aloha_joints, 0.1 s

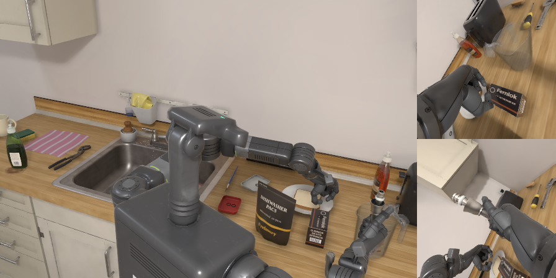R joints 4 19 2 136 13 -32 107, 466 -207 252, 65 71 26, 73 -69 7, 0, tips 64 96 78, 23 43 57, 5 42 52, -12 41 47, -28 39 50. L joints 99 12 -93 78 67 -65 55, 581 -47 132, 3 0 -100, -95 32 -3, 7, tips 17 -31 107, 18 -63 108, 7 -43 74, -10 -40 66, -22 -39 60. Torso joints 315. Base. Camera -418 -475 865, 64 62 -45, 70 -71 2
[1.721, 0.206, -1.630, 1.363, 1.161, -1.132, 0.952, 0.08, 0.017, -0.031, 0.107, 0.018, -0.063, 0.108, 0.007, -0.043, 0.074, -0.010, -0.040, 0.066, -0.022, -0.039, 0.060, 0.066, 0.325, 0.035, 2.375, 0.220, -0.560, 1.860, 0.00, 0.064, 0.096, 0.078, 0.023, 0.043, 0.057, 0.005, 0.042, 0.052, -0.012, 0.041, 0.047, -0.028, 0.039, 0.050, 0.315, 0.000, 0.000, 0.000]

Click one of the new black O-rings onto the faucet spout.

[1.707, 0.207, -1.636, 1.368, 1.145, -1.123, 0.961, 0.08, 0.017, -0.031, 0.107, 0.017, -0.063, 0.108, 0.007, -0.043, 0.074, -0.010, -0.040, 0.066, -0.021, -0.039, 0.060, 0.069, 0.328, 0.035, 2.378, 0.221, -0.572, 1.862, 0.00, 0.065, 0.095, 0.079, 0.023, 0.045, 0.056, 0.005, 0.045, 0.052, -0.012, 0.043, 0.046, -0.029, 0.040, 0.049, 0.315, 0.000, 0.000, 0.000]
